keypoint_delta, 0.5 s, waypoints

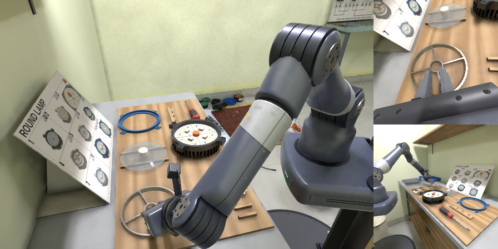R -84 484 399, -43 64 64, 83 0 56, 19. Camera 545, -1 52 85, 100 2 0

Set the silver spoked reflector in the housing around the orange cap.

R501537498500499499500499499
